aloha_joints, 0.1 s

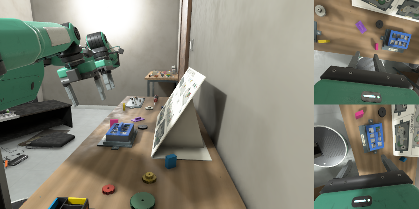R joints 90 33 -81 132 -99 91 8, 432 -58 969, 25 13 -96, 97 -2 25, 90. L joints 80 51 -68 138 -99 100 83, 435 186 973, 27 -4 -96, 0 -100 4, 43. Torso joints 559. Base. Camera 696 -688 1124, -5 97 -25, 100 6 2
[1.404, 0.892, -1.187, 2.406, -1.730, 1.752, 1.455, 0.39, 1.576, 0.577, -1.410, 2.304, -1.732, 1.593, 0.142, 0.82, 0.559, 0.000, 0.000, 0.000]

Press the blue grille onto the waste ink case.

done
